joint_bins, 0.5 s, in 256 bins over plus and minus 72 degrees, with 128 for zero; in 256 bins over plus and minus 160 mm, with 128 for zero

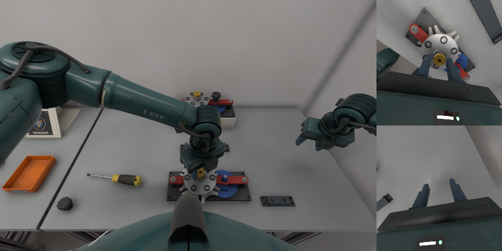R joints 59 74 -72 108 -118 72 60, 460 -398 118, 29 -13 -95, -38 -93 1, 50. L joints 94 5 -113 99 -90 68 124, 368 -37 100, 1 0 -100, 52 -85 0, 37. Torso joints 497. Base. Head 0 46. Camera 110 0 566, 70 0 -72, 0 -100 0

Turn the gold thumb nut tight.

128 128 128 128 128 128 128 115 128 128 128 128 128 128 131 0 128 128 128 128 128 128
